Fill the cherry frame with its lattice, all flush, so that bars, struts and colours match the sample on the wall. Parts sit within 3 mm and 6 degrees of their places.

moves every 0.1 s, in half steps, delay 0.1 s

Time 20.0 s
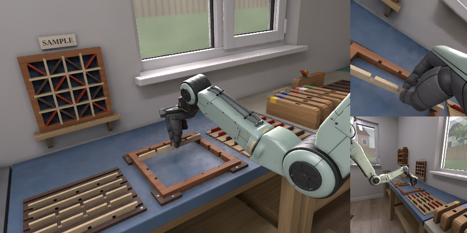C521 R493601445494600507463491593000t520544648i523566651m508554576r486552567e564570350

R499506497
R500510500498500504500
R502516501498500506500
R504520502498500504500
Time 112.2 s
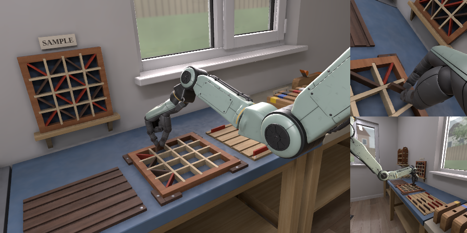C521 R479601447494600503408494538000t519547648i522567650m508554575r487551567e558560367

R499506497510500498500
R498506495
R499504493
R501504498496500500500
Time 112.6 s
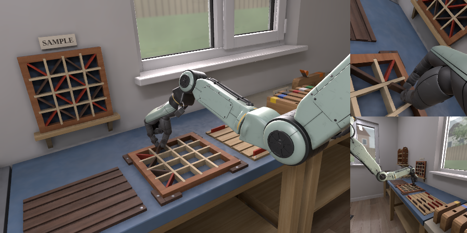C521 R479602446497599509407493537000t519547648i522567650m508554575r487551567e559562364

R501506503490500502500
R500512504488500503500
R502518505488500503500
R502518505493500501500
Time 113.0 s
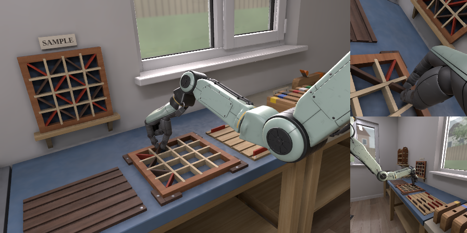C521 R479604446495600503408494538000t519547648i522567650m508554575r487551567e558561366

R501514503
R500510500
hold
hold
